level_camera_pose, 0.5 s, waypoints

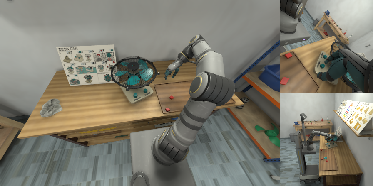R 186 407 434, -4 100 -1, -95 -4 -32, 22, tips 13 15 105, 13 63 105, 5 37 63. Base. Head -9 53. Camera 606, 0 79 61, 100 0 0
R547602359496600499405496468022t500500500i500500500m500500500 B500500500 E500500

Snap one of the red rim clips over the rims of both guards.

R560639352500600500421500438023i500499500
